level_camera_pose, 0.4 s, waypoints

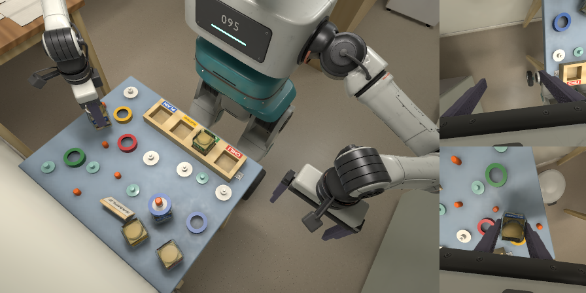R -296 707 462, -1 100 0, -46 0 89, 54. L 240 617 155, 0 100 0, -80 0 60, 128. Base. Camera 800, 8 88 46, 100 -9 0
R426677366499600500454500589054 L560654289500600500420500560128 B500500500

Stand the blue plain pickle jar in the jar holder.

R461675375500600500429500570045
